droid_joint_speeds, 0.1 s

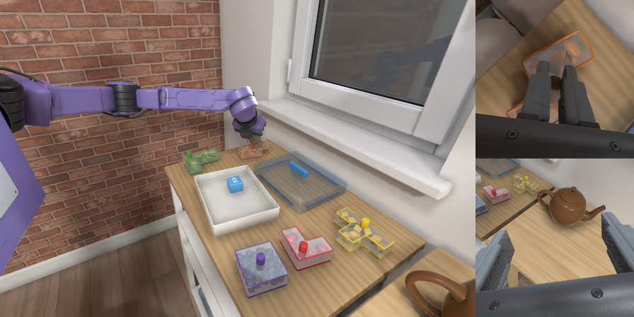R joints 137 114 73 111 -31 -80 140, 443 -438 318, 70 61 -37, 72 -60 35, 94. L joints 69 50 109 79 12 96 48, 662 414 56, 40 43 -81, 73 -68 0, 15. Torso joints 624. Base. Camera 365 -286 425, 27 82 -51, 95 -32 -1

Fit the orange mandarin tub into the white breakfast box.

[0.00, 0.00, 0.00, 0.00, 0.00, 0.00, 0.00, 0.00, 0.16, 0.14, 0.17, 0.24, 0.05, 0.24, -0.47, 1.00, 0.000, 0.000, 0.000, 0.00]
